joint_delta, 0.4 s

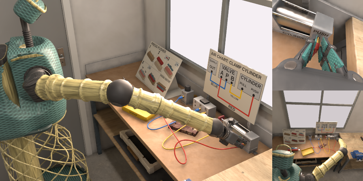R joints 111 47 26 61 -3 -15 120, 1010 -644 72, 75 11 -66, 20 -98 7, 15. Torso joints 628. Camera 212 -1718 1109, 21 84 -49, 96 -27 -5

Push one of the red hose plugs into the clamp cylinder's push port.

R479523552506500528463485
